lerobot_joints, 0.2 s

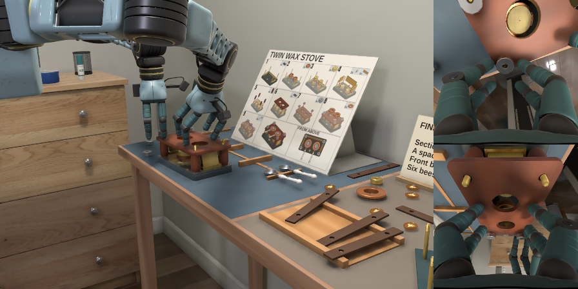R joints 93 62 -109 108 -70 57 34, 439 -169 911, -2 46 -89, -100 -5 0, 60, tips 19 -38 131, 19 38 131, -19 37 131, -19 -38 131. L joints 85 6 -97 95 -95 83 -24, 378 -62 905, 1 0 -100, -39 -92 0, 31, tips 18 23 131, 19 -24 131, -19 -23 131, -19 23 131. Torso joints 701. Base. Camera -62 -1103 1179, 49 83 -27, 85 -52 -3
{"right_j1.pos": 93.4, "right_j2.pos": 61.6, "right_j3.pos": -109.0, "right_j4.pos": 108.1, "right_j5.pos": -69.9, "right_j6.pos": 56.6, "right_j7.pos": 33.9, "right_grip.pos": 54, "right_thumb_x.pos": 18.8, "right_thumb_y.pos": -38.0, "right_thumb_z.pos": 131.4, "right_index_x.pos": 18.6, "right_index_y.pos": 38.2, "right_index_z.pos": 131.2, "right_middle_x.pos": -18.6, "right_middle_y.pos": 37.4, "right_middle_z.pos": 131.5, "right_ring_x.pos": -18.6, "right_ring_y.pos": -38.2, "right_ring_z.pos": 130.8, "left_j1.pos": 85.4, "left_j2.pos": 6.4, "left_j3.pos": -96.9, "left_j4.pos": 94.6, "left_j5.pos": -95.4, "left_j6.pos": 83.0, "left_j7.pos": -24.2, "left_grip.pos": 28, "left_thumb_x.pos": 18.4, "left_thumb_y.pos": 23.4, "left_thumb_z.pos": 131.4, "left_index_x.pos": 18.6, "left_index_y.pos": -23.9, "left_index_z.pos": 131.4, "left_middle_x.pos": -18.6, "left_middle_y.pos": -23.1, "left_middle_z.pos": 131.0, "left_ring_x.pos": -18.6, "left_ring_y.pos": 22.9, "left_ring_z.pos": 130.9, "t1.pos": 701.1, "forward.pos": 0.0, "left.pos": 0.0, "turn_left.pos": 0.0}

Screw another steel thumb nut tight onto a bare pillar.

{"right_j1.pos": 91.3, "right_j2.pos": 61.2, "right_j3.pos": -109.6, "right_j4.pos": 107.1, "right_j5.pos": -69.6, "right_j6.pos": 54.3, "right_j7.pos": 32.3, "right_grip.pos": 40, "right_thumb_x.pos": 20.4, "right_thumb_y.pos": -34.2, "right_thumb_z.pos": 131.7, "right_index_x.pos": 18.6, "right_index_y.pos": 31.3, "right_index_z.pos": 132.8, "right_middle_x.pos": -18.6, "right_middle_y.pos": 37.8, "right_middle_z.pos": 131.5, "right_ring_x.pos": -18.6, "right_ring_y.pos": -38.0, "right_ring_z.pos": 131.2, "left_j1.pos": 84.2, "left_j2.pos": 3.9, "left_j3.pos": -95.7, "left_j4.pos": 91.6, "left_j5.pos": -96.0, "left_j6.pos": 84.0, "left_j7.pos": 11.9, "left_grip.pos": 28, "left_thumb_x.pos": 18.4, "left_thumb_y.pos": 23.4, "left_thumb_z.pos": 131.4, "left_index_x.pos": 18.6, "left_index_y.pos": -23.8, "left_index_z.pos": 131.4, "left_middle_x.pos": -18.6, "left_middle_y.pos": -22.8, "left_middle_z.pos": 131.0, "left_ring_x.pos": -18.6, "left_ring_y.pos": 23.2, "left_ring_z.pos": 131.0, "t1.pos": 699.6, "forward.pos": -0.1, "left.pos": 0.0, "turn_left.pos": 0.0}
